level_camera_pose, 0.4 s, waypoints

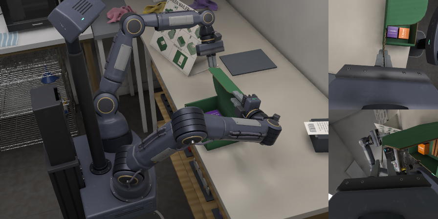R 204 877 1209, -35 2 94, -19 98 -9, 20. L 151 931 1491, 13 91 -40, -94 -2 -33, 2. Base. Camera 1109, -4 60 80, 100 7 0
R551719552465502594481598491020 L538733623513591460406498467002 B500500500

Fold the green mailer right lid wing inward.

R555718548455534582548587490028 L538733623512591460406498467000
